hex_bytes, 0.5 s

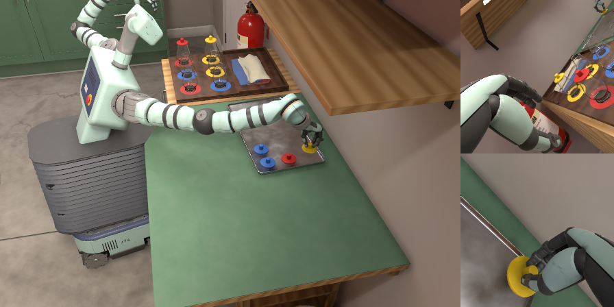R 278 881 1075, 0 100 0, 97 0 23, 9, tips 13 26 104, 18 48 105, 4 48 105. L -393 721 1888, 41 91 -9, -88 42 20, 52, tips 13 -7 105, 18 -71 106, 4 -72 106. Base. Camera 943, 0 65 76, 100 0 0

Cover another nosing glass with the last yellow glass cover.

B5F6C458D7FF7F37E6FFF81181D7F37F97E27F38008008008008008008008008005B3800800800800800800800800800800800800
